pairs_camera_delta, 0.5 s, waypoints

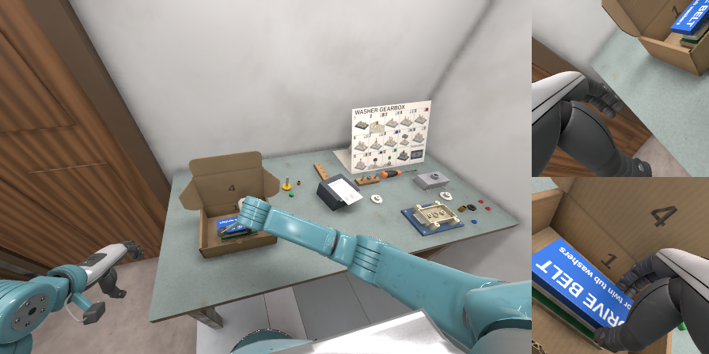R -64 155 639, 0 71 71, -22 -69 69, 50, tips 16 14 124, 21 80 125, 4 80 125. L -341 241 459, 0 70 71, 5 71 -70, 73, tips 15 -3 124, 21 -90 125, 4 -91 125. Base. Head -12 45. Camera 627, 0 -70 -71

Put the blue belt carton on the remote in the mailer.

R: position x=+1 y=+14 z=+15 rotation rx=+0.2 ry=-0.2 rz=+0.3 grip=+3 thumb thumb_x=+0 thumb_y=-1 thumb_z=+0 index index_x=+0 index_y=+2 index_z=+0 middle middle_x=+0 middle_y=+2 middle_z=+0 | L: position x=+0 y=+0 z=+0 grip=+1 thumb thumb_x=+0 thumb_y=-1 thumb_z=+0 index index_x=+0 index_y=+0 index_z=+0 middle middle_x=+0 middle_y=+0 middle_z=+0 | base forward=+0 left=+0 turn_left=+0.0 | head pan=-0.1 tilt=+0.0
